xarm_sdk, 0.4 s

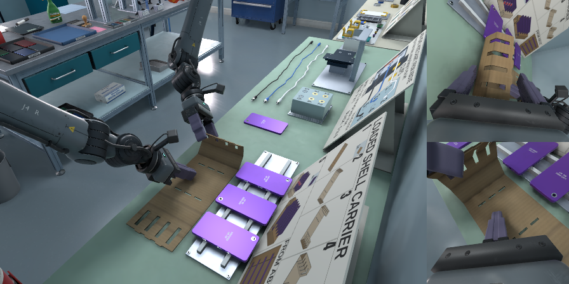R 355 -36 21, 37 62 -69, 86 -50 1, 0. L 352 65 70, 71 -51 -49, 0 -69 72, 90. Base. Camera 732 -474 586, -44 65 -62, 84 54 -3
right.set_servo_cartesian([355.3, -36.2, 20.9, 179.5, -46.1, 60.1])
right.set_gripper_position(0)
left.set_servo_cartesian([352.3, 65.2, 70.3, 124.1, -29.5, 36.1])
left.set_gripper_position(810)
base.move(0.0, 0.0, 0.0)

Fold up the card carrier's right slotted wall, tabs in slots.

right.set_servo_cartesian([351.2, -38.4, 12.2, 179.6, -45.0, 60.0])
left.set_servo_cartesian([351.4, 59.2, 75.7, 120.6, -27.2, 37.3])
left.set_gripper_position(738)
base.move(-0.1, -0.1, 0.0)
